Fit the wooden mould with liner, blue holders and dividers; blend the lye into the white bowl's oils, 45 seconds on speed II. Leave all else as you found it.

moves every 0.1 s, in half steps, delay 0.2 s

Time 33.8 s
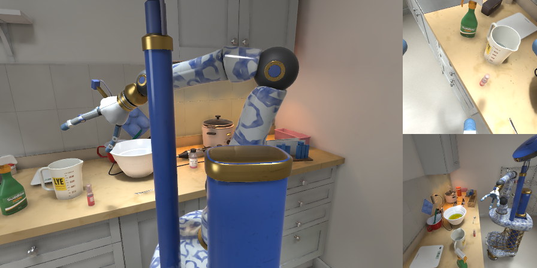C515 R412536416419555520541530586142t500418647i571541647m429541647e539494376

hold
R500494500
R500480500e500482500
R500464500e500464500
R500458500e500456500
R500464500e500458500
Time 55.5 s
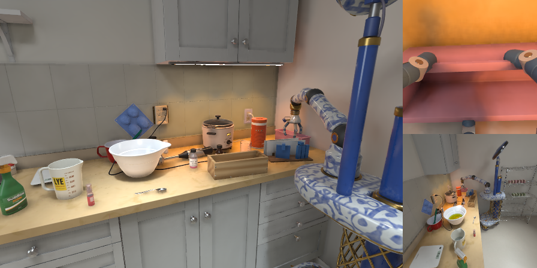C515 R665602634500600500518500598092t500451647i545524647m446530647e654527555

Rm522496500
Ri479495497
Rt500503500i478495497
hold
Rm522496500
Ri477495496m523496499
Rt500501499
hold
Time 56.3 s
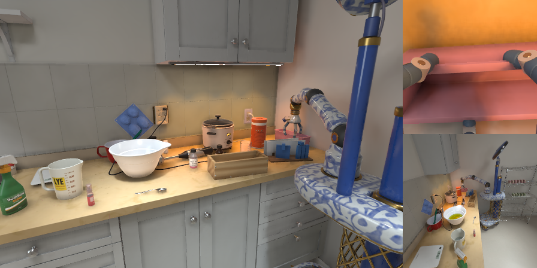C515 R665602634500600500518500598090t500453646i544523646m446530647e654527555

Ri477496496
hold
Rt500504500i483493498m517491500
hold
Rt500503500
Rm519494500
Rt500504500i484496498
hold
Rm520495500
hold
Ri483496498
hold
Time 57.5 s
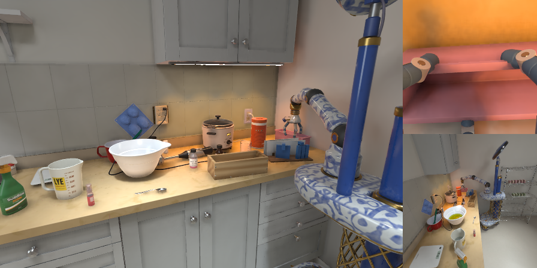C515 R665602634500600500518500598089t500453647i544521647m445528647e654527555

Rm520495500
Ri483497498
hold
R498490498
R497476497
R495462495i482497498
R495452493m520495500
R496442489
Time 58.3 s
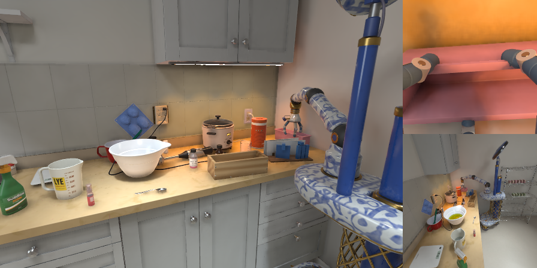C515 R665598634500600500518500598089t500453647i544521647m445529647e654525554

R497430485i482497497
R496422481
R497418479
R497420479m520495500
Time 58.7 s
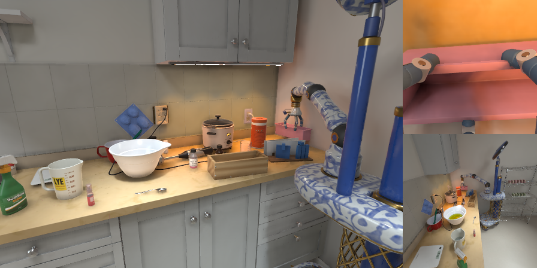C515 R664584631500600500518500598089t500454647i544522647m445529647e654519550

R498424475500498500500
R495436460500494500500
R492452439500486500500i481497498
R486468419500480500500
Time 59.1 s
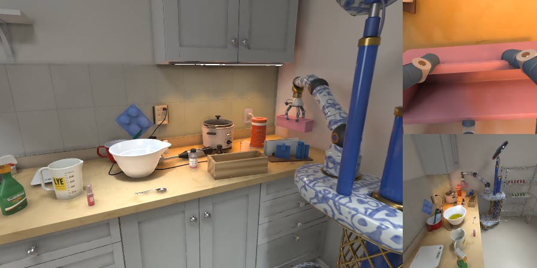C515 R663569625500600500516500599089t500454647i544522647m445529647e653510544

R482480401500476500500m521495500
R482486393500472500500t500503499i481497497
R480488389500470502500
R480488393498472500500
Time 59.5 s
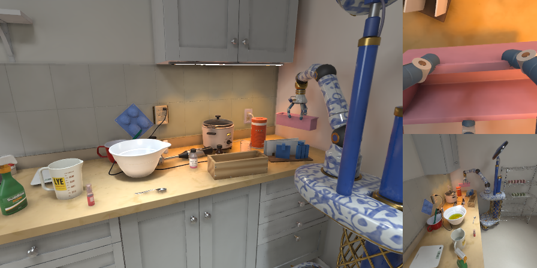C515 R659564604500600501498499600089t500454647i544522647m446529647e651492523

R475488396498472500500t500502500
R468490400498472500500
R458490406498472500500
R447492416498472500500
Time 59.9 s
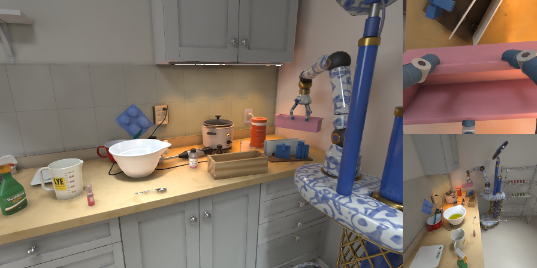C515 R654562582500600501477499597089t500454646i544522647m446529647e652482501

R433494425498470502500
R421496433498470501500
R411498441498472500500
R404500445500472500500
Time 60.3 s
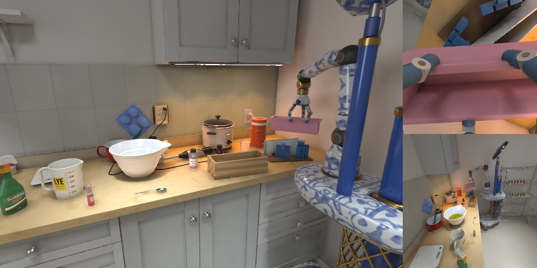C515 R640561565500600501456499590089t500454646i544522647m446529647e653479487

R401500448500472502500
R401500448500470502500m522495500
R401502448498470502500t500502500
R401500448498472502500i480498497
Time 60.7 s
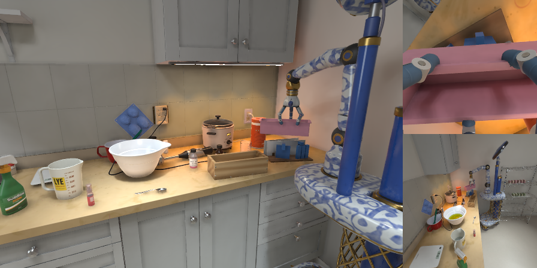C515 R619562553501600501438500578089t500454646i544522647m446529647e653479482

R401500448500472502500
R401502447500472502500
R400500446500472502500
R401500448500470502500
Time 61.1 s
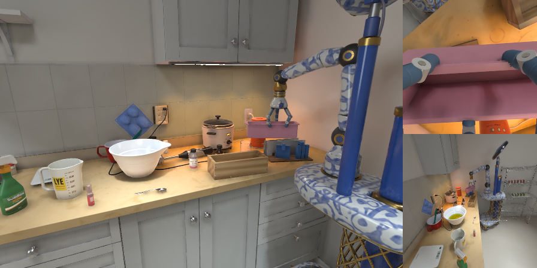C515 R598563542501600500423501563089t500454646i544523647m446529647e650479483

R401500448500470502500
R403504449500474502500
R403508447499476504500
R406516445499480504500i481497497
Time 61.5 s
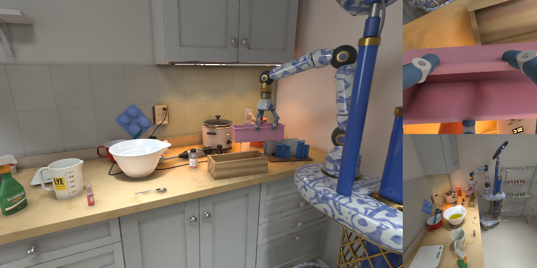C515 R576563530501600501411501545089t500454646i544523647m446529647e642481489

R410524446500484502500t500501500
R422528453500488502500
R445532465499492504500
R466534480
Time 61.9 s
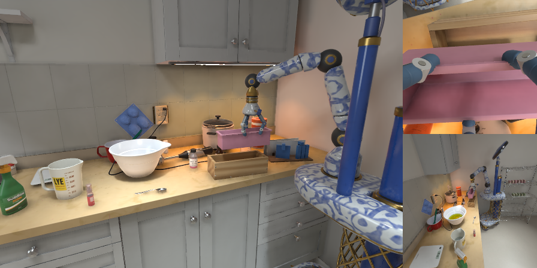C515 R557568519501600500406501534089t500454646i544523647m446529647e631484495

R485534493502498502500
R496526499m523496500
hold
R502500500
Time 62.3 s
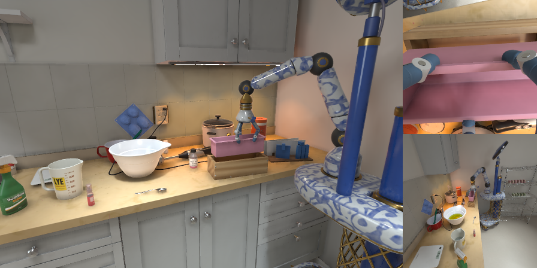C515 R552576516500600501405500531089t500454646i544523647m446529647e626486497

hold
hold
R502504502500502502500i480497497
R503512503
R503516503500502502500
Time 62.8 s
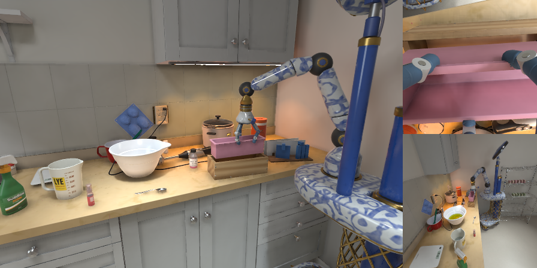C515 R552576516500600501405500532089t500454646i544523647m446530647e627486497

R502516502
R500514502500502500500
R500514502
R500518500
